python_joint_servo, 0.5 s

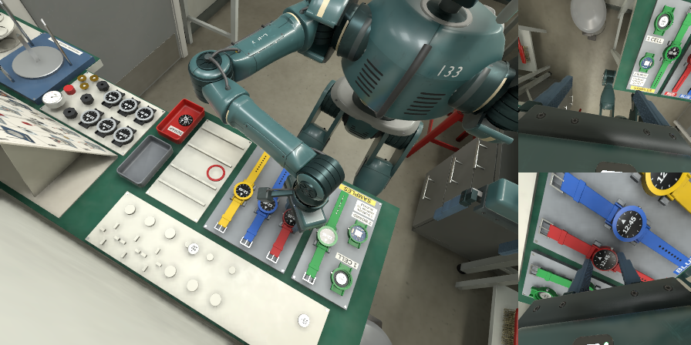R joints 85 24 -86 100 -94 94 -61, 433 -55 24, 0 -1 -100, -69 -72 1, 46. L joints 105 60 -78 123 -69 107 -113, 343 232 179, 0 0 -100, 0 -100 0, 110. Torso joints 298. Base. Camera 676 -68 622, -44 -17 -88, -51 85 9
right.servo_j([1.480, 0.423, -1.495, 1.747, -1.648, 1.634, -1.056])
right.gripper.move(0.046)
left.servo_j([1.841, 1.044, -1.354, 2.146, -1.198, 1.865, -1.969])
left.gripper.move(0.110)
torso.move(0.298)
base.move(0.000, 0.000, 0.000)

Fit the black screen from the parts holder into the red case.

right.servo_j([1.506, 0.438, -1.474, 1.758, -1.617, 1.663, -1.060])
right.gripper.move(0.055)
left.servo_j([1.842, 1.044, -1.354, 2.146, -1.198, 1.865, -1.968])
